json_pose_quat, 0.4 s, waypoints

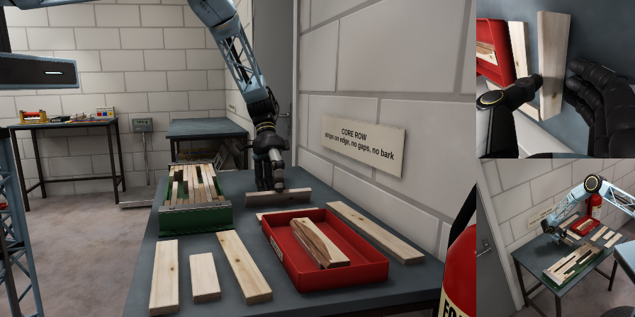R 716 338 43, 24 -51 -83, -36 74 -56, 36, tips 0 -33 176, 30 27 178, 0 26 178, -30 26 178. Camera 855 -524 336, -27 94 -22, 96 27 -3
{"arm": {"position": [0.716, 0.338, 0.043], "rotation": [0.064, -0.212, 0.932, -0.288], "gripper": 0.036, "thumb": [0.000, -0.033, 0.176], "index": [0.030, 0.027, 0.178], "middle": [0.000, 0.026, 0.178], "ring": [-0.030, 0.026, 0.178]}}

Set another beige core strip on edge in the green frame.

{"arm": {"position": [0.711, 0.348, 0.056], "rotation": [0.033, -0.222, 0.962, -0.156], "gripper": 0.037, "thumb": [0.000, -0.032, 0.175], "index": [0.030, 0.029, 0.178], "middle": [0.000, 0.028, 0.178], "ring": [-0.030, 0.028, 0.178]}}
